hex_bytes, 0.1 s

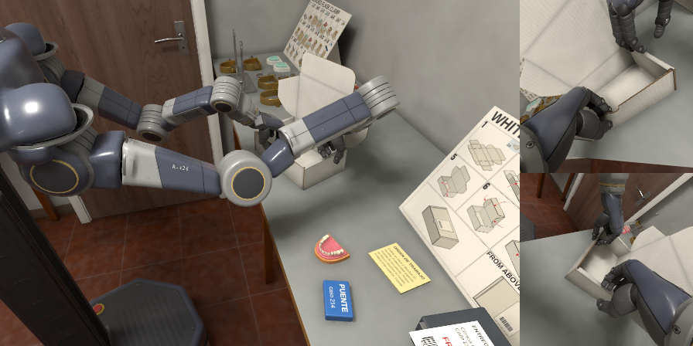R 167 503 698, 11 99 8, -56 0 83, 23, tips 15 28 124, 21 66 125, 4 66 125, -12 67 122, -27 69 110. L 18 546 790, 4 100 3, -83 4 -56, 0, tips 13 -40 123, 24 -52 124, 6 -51 125, -11 -43 56, -22 -42 51. Base. Camera 598, -2 62 78, 100 3 0

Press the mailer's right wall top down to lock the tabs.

80E7F7827800800800C18800800800800800800800800800800800800800800800800800800800800800FFF7F786585A8047E48198087D1827800800800800800800800800800
